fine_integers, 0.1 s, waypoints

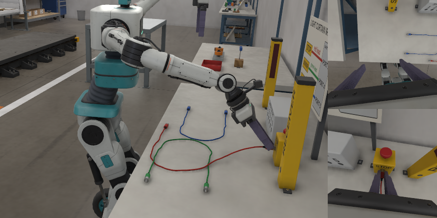R 614 -572 60, 63 -12 -76, -18 -98 0, 13. L 424 122 326, 0 0 -100, 0 -100 0, 128. Base. Camera 239 -1685 573, 1 94 -34, 100 0 5
61405,-57160,6046,28800,-2623,10507,1326,42354,12193,32639,-31414,-4,-2,12800,0,0,0

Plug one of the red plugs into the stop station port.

61205,-57160,6246,28795,-2604,10546,3070,42358,12133,32688,-31418,-4,-10,12800,40,14,-4
